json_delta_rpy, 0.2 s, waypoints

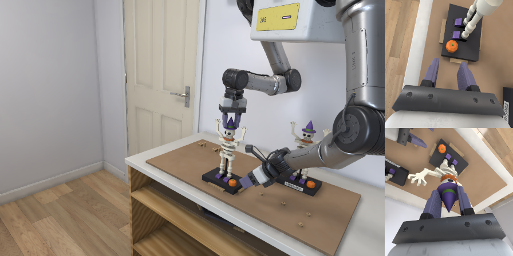R 158 -95 1075, 0 0 -100, 97 -24 0, 36. L 129 30 887, 35 -62 -71, -87 -50 1, 41. Base. Camera 623 754 1366, -32 -89 -32, -94 32 5

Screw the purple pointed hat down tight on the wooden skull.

{"right": {"position": {"x": -0.1, "y": 0.0, "z": 0.2}, "rotation": {"roll": 0.0, "pitch": 0.0, "yaw": 6.5}}, "left": {"position": {"x": 0.0, "y": -0.2, "z": 0.0}}, "base": {"forward": 0.1, "left": -0.1, "turn_left": 0.0}}
